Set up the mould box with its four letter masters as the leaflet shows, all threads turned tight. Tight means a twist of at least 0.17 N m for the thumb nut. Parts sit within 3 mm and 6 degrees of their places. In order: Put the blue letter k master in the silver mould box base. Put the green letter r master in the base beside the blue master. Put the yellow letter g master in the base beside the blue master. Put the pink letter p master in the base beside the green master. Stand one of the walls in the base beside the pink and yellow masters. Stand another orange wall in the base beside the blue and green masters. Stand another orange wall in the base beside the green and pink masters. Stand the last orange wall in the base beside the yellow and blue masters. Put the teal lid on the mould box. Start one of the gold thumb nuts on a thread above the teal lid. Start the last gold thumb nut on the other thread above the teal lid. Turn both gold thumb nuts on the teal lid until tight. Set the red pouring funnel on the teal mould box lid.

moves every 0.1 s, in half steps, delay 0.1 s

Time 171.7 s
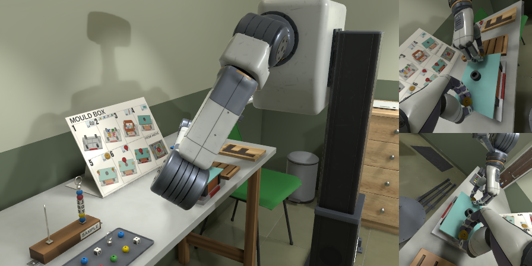C517 R508625557500600500447500415015t514530624i524561625m506561625r490541557l478541551e589559615 L490625523500600499525499403015t516469624i524439625m506438626r490458556l478459551e490577417

R502500498500604500500 L500500500500604500500r500499500
R502500498500600502500e570558438 L500500500500600498500t499479493i499508498m499511496
R502498500500568502500 L498498500500566498500t499477491i499510497m499512495
Lt499475491
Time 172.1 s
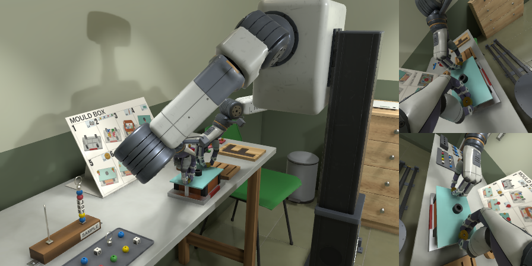C517 R508625557500600500407500464015t514531624i524561625m506561625r490542556l478541551e601567607 L490625523500600499461499408016t517469624i524438625m506438625r490457556l478459551e472564421

Li498511496
hold
hold
R502500498500522500500 L502500500500520500500t497476490
R502500498500544500500 L502500500500538500500
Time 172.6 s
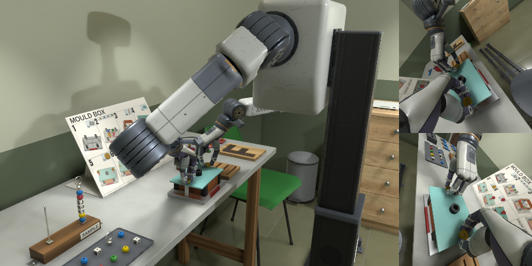C517 R508625557500600500405500470015t514531624i524562625m506561625r490542556l478541551e604570604 L490625523500600499456499410015t517468624i524438625m506438625r490457556l478459551e470562422

R502500498500558500500 L500500500500548500500
R502498498500560500500 L500498500500548500500t496476491
R502498498502560498500 L502498500500548500500
R502500498502558498500 L502500500500548500500
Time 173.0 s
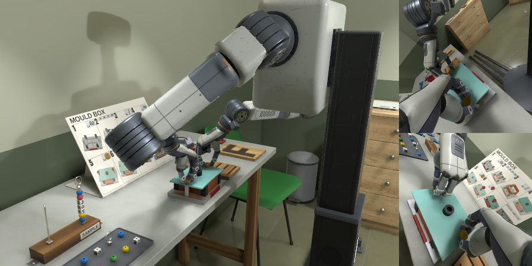C517 R508625557500600499400500503015t514531624i524562625m506561625r490542556l478541551e608577593 L490625523500600500433499425016t517468624i524437625m506438625r490457556l478459551e466560427

R502500498500558500500 L502500500500546498500
R502498498500556500500 L502498498500544498500
R502498498502538500500 L502498498500530500500i498514496m500509496
hold
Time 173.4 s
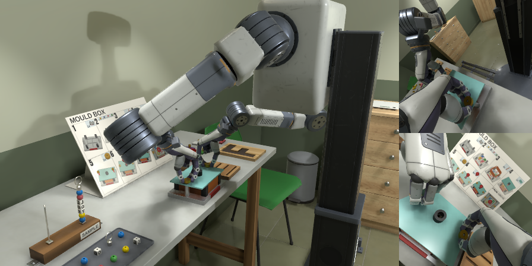C517 R509625557500600499410500544015t515531624i524562625m506561625r490542556l478541551e609587575 L490625523500600500412500452014t513468624i524436625m506441625r490457556l478459551e464559436

Rt503519493i498489496m500491496r500501499
R500498500500500500500t502515495i498491497m500493497
hold
hold
R500500502500520500500i499491497 L502500498500510500500
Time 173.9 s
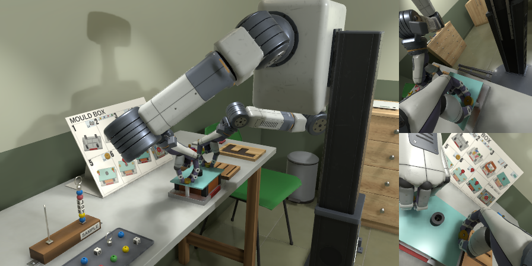C517 R509625557500600500412500547016t515530624i523562625m506561625r490543556l478541551e608587574 L490625523500600500411500454014t513468624i523436626m506441625r490457556l478459551e464559436

R500500502500542500500e486520448 L502500498500518500500t501478491i498515494m500508496
R500498500500554500500t503518495 L500500498500522500500
R500498500500556500500i498491497 L500500498500522500500
R500500500500556500500t503520494i498490497m500492497 L500500498500522500500
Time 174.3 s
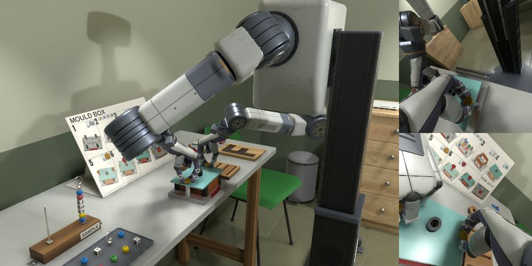C517 R509625557500600500424500565016t514530624i524561625m506560625r490543556l478541551e606590566 L490625523500600500407500462014t514468624i523436625m506441625r490457556l478459551e463559438

R500500500502552500500t503521492i498489496 L500498498500520500500
R500498500502534498500t504524491i498488496m500491496 L500498498498514500500
Rm499490496
Rt507523492m499490495
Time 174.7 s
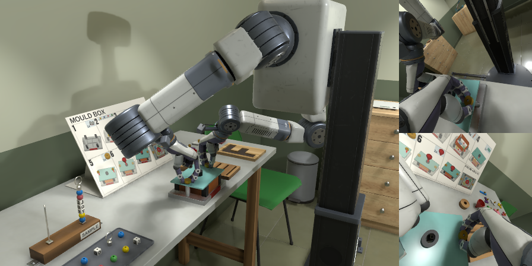C517 R509625557500600500449500586015t512530624i524561625m506561625r490543556l478541551e602593553 L490625523500600500404500474014t515467624i523435625m506441625r490457556l478459551e463559441

hold
hold
R500500500500494500500t503513496i499494498m500495498 L500500498500496502500t499489497i499509498m500503499
R500500500500490500500t499500500i500499500m500500501 L500500500500492500500t500501500i500501500m500501500
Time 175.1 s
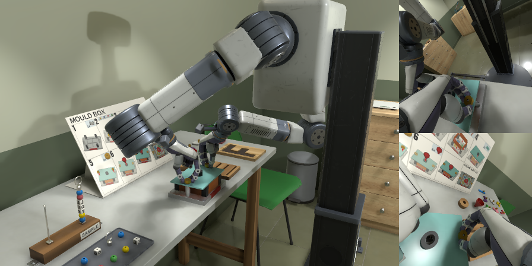C517 R509625557500600500450500587015t513530624i524561625m506560624r490543556l478541551e601593552 L490625523500600499403500474014t515467624i523435625m506441625r490457556l478459551e463559442

R500498500500490500500t499498500i500502500m500503500 L500498498500492500500t500502500i500498500m500498500
Rt499496500i500504500m500505500 Lt500504500i500496500m500496500
R500500500t500495500i500507500m500508500r500499502l500499501 Lt499505500i500494500m500491500r500501502l500501501
Rt502496500i500507500r500497503l500499504 Lt499506500m500490500r500500504l501503503
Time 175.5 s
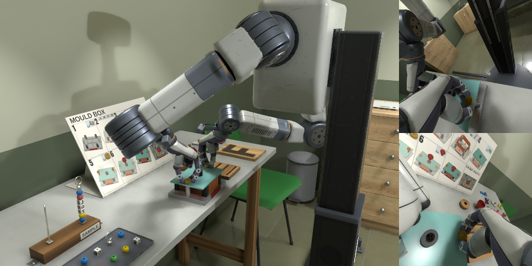C517 R509625557500600500446500584021t512527624i524563625m506563625r490543556l478541551e602593554 L490625523500600499405500470020t516471624i523433625m506439625r490457556l478459551e463559440

Rt502498500i500504500r500498506l500499503 Lt500504500i501500500m500494500r500501505l501502505
Rt502500500r500499504l501499505 Li500502500r500503505
Rr500500503l501499504 Lr500503504l500500502
Rr500500502l501499504 Lr500502503l500499503
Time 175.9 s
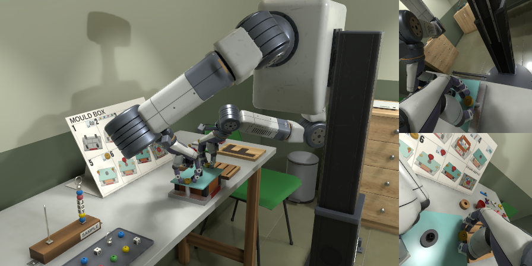C517 R508625557500600500446500584030t514524624i524569625m506569625r490540561l478540555e602593554 L490625523500600499405500470031t515476624i524430626m506430625r490459561l479461555e463559440

Rr500500502l500500502 Lr500500502
Rr500500502l500500502 Lr500500502l500500502
Rr500500502 Ll500500501
R500500500500498500500t501503500i499499500m500499500r500500502 Lt500498500i500502500m501501500r500499501l501501501
R500500500500492500500t501507499i499497499m500497499r500500499l500500498 Lt500494499i500504499m500503499r500499499l501500500
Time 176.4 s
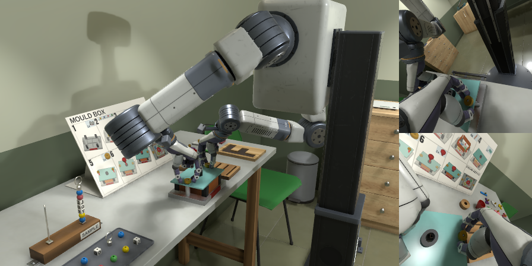C517 R509625557500600500446500584030t515524624i524569625m506569625r490540564l479539559e602593554 L490625523500600499405500470030t515476624i523431626m506430625r490460565l478461558e463559440

R500500500500464500500t500502500i500499500m500499500r500500501l501500500e520488555 Lt500499500i500502500m500501500r500500501l501500501
R500500500500420500500t500498500i500501500m500501500 Lt500501501i500499500r500500501
R500500504500386500500t500497501l500500501 L500502502l500500501
R500500504498370500500e523424684 Li500499500
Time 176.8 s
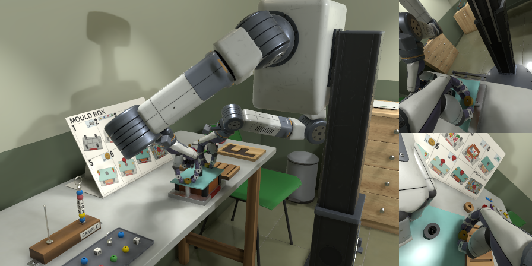C517 R508625557501600501427500568026t515527624i524568625m506568625r490540565l479539559e605591564 L490625522500600500405500470027t515474624i523432626m506432625r490460566l479461559e463559440

R500500502498370500500
R500498500498370500500
R500498500498378500500 L498500498502500500500
R500498504496384502500
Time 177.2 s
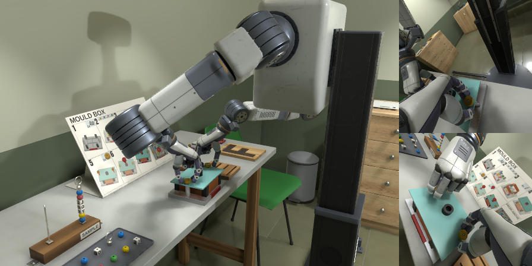C517 R509625557501600501403501478029t515525625i523569625m506569625r490540566l478539560e603570603 L490625523500600499405500470028t515475625i523431625m506432625r490460566l479461560e463559440

R500498504496392502500 L500500500
R498498504498396500500
R498498502498396500500e421476523
R496498500498410500500
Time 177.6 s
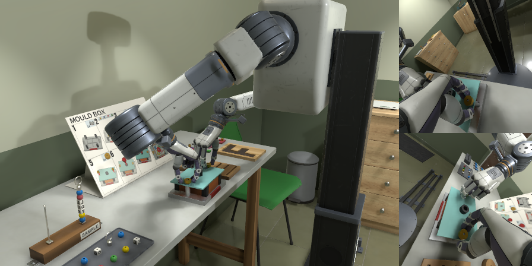C517 R509625557500600501435501424029t515525625i523569625m506569625r490540566l478539560e593560614 L490625523500600500405500470028t515475625i523431625m506432625r490460566l479461560e463559440

R498498498496446500500
hold
hold
hold
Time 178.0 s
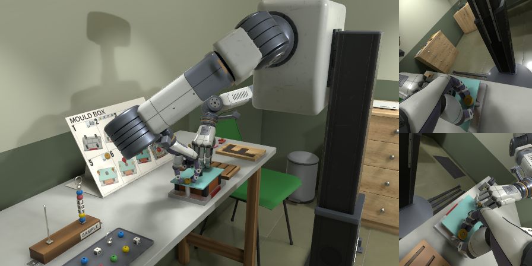C517 R508625557500600500471500404029t515525625i523569625m506569625r490540566l478539560e584559615 L490625523500600500405500470028t515475625i523431625m506432625r490460566l479461560e463559440

R502500496500506500500t500506499i500496500m500496500 Lt500494500i500505500m500504501
R503500494500512500500
R505500495500514500500t500506500i500496500m500496500 Lt500494500i500506500m500505500
R502500498500516500500t500499500i500496500m500496500 Lt500495500i500501500m500506500
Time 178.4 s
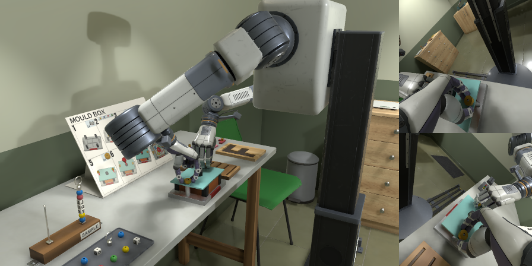C517 R509625557500600500466500406022t515528624i523566625m506566625r490540566l478539560e586560615 L490625523500600500405500470021t515470625i524434626m506435626r490460566l479461560e463559440

R500500498500516500500i500496500m500496500 Lt500499500m500506500
R498500500500518500500i500496500m500498500 Lt500500499i500500499m500506499
R500500500500536500500i500496500m500501500 Lm500503499
R500500502500556500500i500496500 Lt501488497i499508498m500504498r500500499l500500499
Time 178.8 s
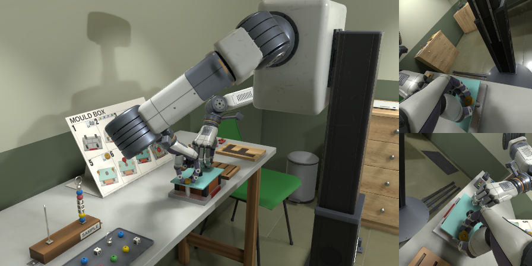C517 R509625556500600500457500410020t515527624i524562625m506563625r490540566l478539560e588560615 L490625523500600500405500470018t515470625i524433626m506440626r490460566l479461560e463559440

R502500500500570500500t500505499i500498499m500497499 Lt502479494i499512497m500509496r500500497l500500497
R500500500502574500500t501515496i499495498m500491497r500500498l501500498 Lt501479494m500509496l501500497
R500500500502574500500t502523493i498490496m500487495r500500497l501500497 Lt501480493i498512497m500509496r500500497
R500500502500572500500t503520494i498491497 Lt502478492i498513496m499510495r500500497l501499498
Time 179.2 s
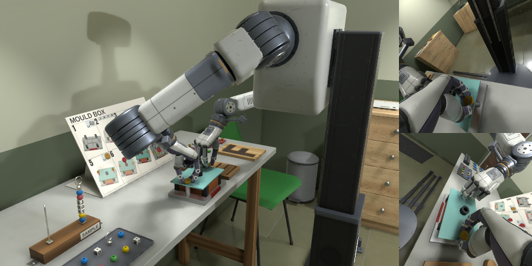C517 R509625556500600500424500435017t515530624i524560625m506564626r490540565l479539559e596562612 L490625523500600500405500470015t516468624i524435626m506441625r490460564l479461557e463559440

R500500502500574502500t503515496i498494498m500489496r500500497l501500497 Lt502475491i498515496m499511495l501500498
R500500502502570500500t505517494i498493497m499488495r500500497 Lt502474490i498515495m499512494r500500497l500500498
R500500504502546500500t505519493i498491496m499486494l500500498 Lr500500497l500500498
R499500506502520500500t506522492i498490496m499484493r500500497l500500498 Lm500511495l500500498
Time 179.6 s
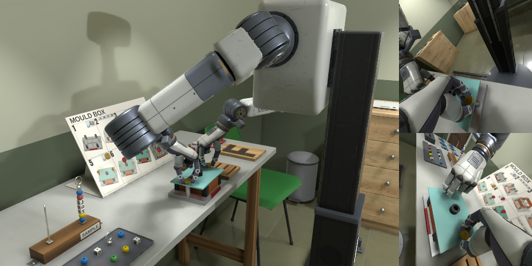C517 R509625556500600499402500478015t513531624i524559625m507565626r490540561l479539556e605571602 L490625523500600500405500470014t516467624i524435626m506442625r490460561l479460555e463559440

Rt502519493l500500498 Lr500499497l500499498
Rt502519493m499483493r500501497l500501498
Ri498491497m499482492l500501498
R499500508502512500500t501520493 Lr499499499l500499499
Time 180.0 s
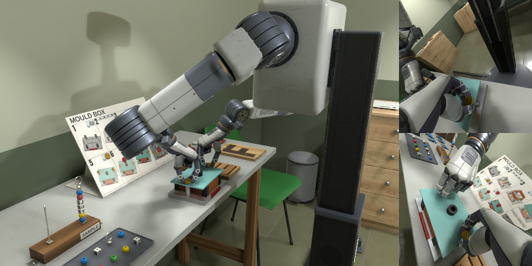C517 R509625555500600499401500487012t516534623i524557624m507565626r491540558l479540553e606573599 L490625523500600500405500470014t515467624i524435626m506442625r490459557l479459552e463559440

R499500508502532500500r499501499l500501499
R499500508502550500500
R499500508502556498500 Lm499510495r500498499
R499500508502558498500m498481492r500501499l500501499
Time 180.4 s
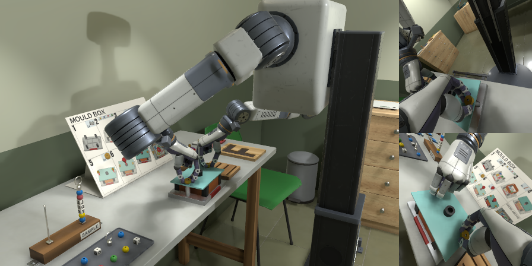C517 R509625555500600499400500505012t515533623i524557624m507565626r490541557l478541552e608577593 L490625523500600501405500470014t515467624i524435626m506442625r490459557l478458552e463559440

R501500508502558498500
R501500508502546500500t505521492i498494498r500502499
R503500508502526500500
hold
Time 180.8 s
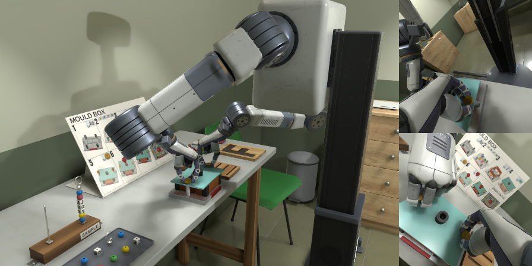C517 R509625555500600499408500540012t513533623i524555624m506565626r490542556l478542551e608585579 L490625523500600501405500470014t515467624i524434626m505441625r490457556l478458551e463559440

hold
hold
R500500500500500500500 L500500500500500500500
R500500500
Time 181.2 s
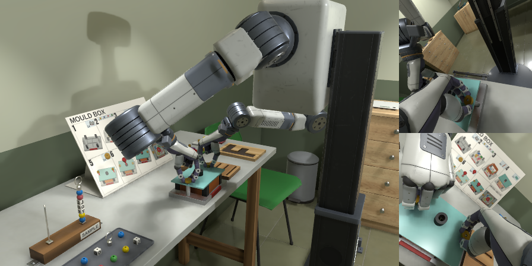C517 R509625556499600499410500544012t513533623i524555624m506565626r490543556l478542551e609586577 L490625523500600501405500470014t514466624i524434626m505441625r490457556l478458551e463559441

Li497517494l500500499
hold
R500500500500500500500t507522492i499496498m500480491 L500500500
hold
hold
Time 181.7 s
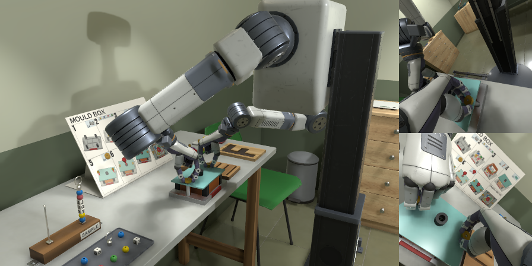C517 R509625555499600499410499544012t514533623i523554624m508565626r490543556l478542551e609586577 L490625524500600501405501470014t515467624i523434626m505441625r490457556l478458551e463559441

hold
Rt506521492m497481491 Lt503476490i498515495
R500500502500494498500t503510497i499498499m498490496 L500500496500494500500t501488496i499507498m500505498
R499498506502490498500t500499500i500501500m501500500 L499498494498490500500t500501500i500499500m500499500
R499498508t500498500i500503500m501502500 Lt500502500i500498500m500498500
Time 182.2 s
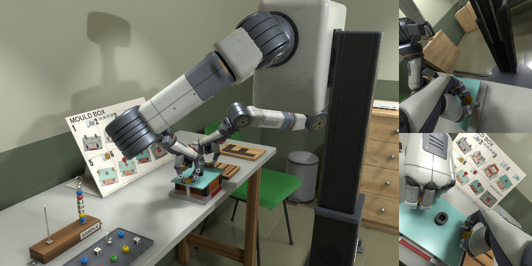C517 R509625555500600499409500541013t514532624i523555624m507565626r490543556l478542551e608585579 L490625523500600501406500466015t514467624i523433626m505440626r490457556l478458551e463559440

Rt500496500i500504500m501504500 Lt501504500i500496500m500497500
Rt500493500i501510500m500507499r500498502l500499502 L500500496t501509500i500494499m500492499r500502502l501501502
Rt500493500i500512500m500504499r500499504l500499503 Lt501507500i500494499m501491499r500503504l500501503
Rt500496500i500511501m499501499r500498507l501498506 Li500498500m501492499r500502507l501502506
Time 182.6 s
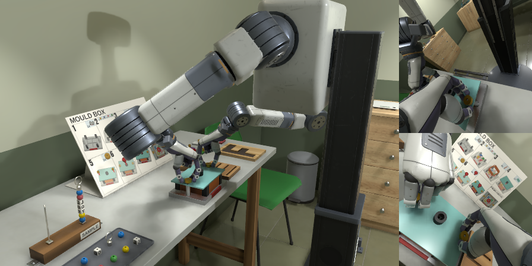C517 R509625557500600500408500540028t514525624i524565624m508571625r490542558l478541552e608585580 L490625523500600500406500465030t515475624i523427625m505432625r490459558l478459552e463559439

Ri499504501l500499504 Li500503500m501498500l500500504
Rt501501501m499499500r500500504 Lm501501500r500501504l500500502
Rr500500502l500500502 Li500503500r500500502l500500502
Rr500500502 Lr500500502
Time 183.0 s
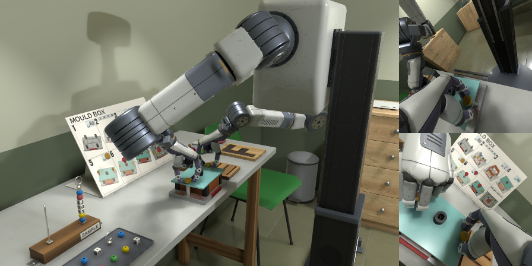C517 R509625556500600500408500540031t515524624i523570625m506570625r490541563l478540556e608585580 L490625523500600500406500465031t515476624i523429625m506430625r490460563l478460556e463559439

Lr500500502
Rr500500502l501500501 Lr500500502l501500502
Rt500488499i500512500m500512500r500499501
R500496500t500487499i500513500 L500496500
R500486500t500489500m500510500l500499501 L500486500l500501501
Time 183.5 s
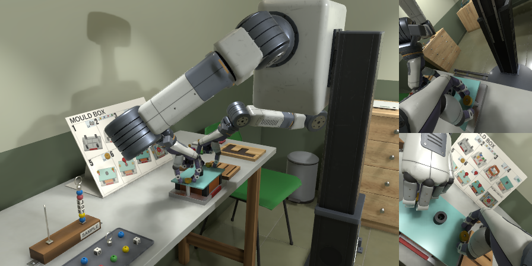C517 R509625556500600500408500540042t515519624i523575625m506576625r490540566l479540558e608585580 L490625523500600500406500465031t515476624i523430625m506430625r490460566l479460559e463559439

R500472500 L500472500
R491466523506490501500 L489456489502490502500
R478470564520472504500 L470440466506476503500
R466480605532456506500 L445440439509458505500
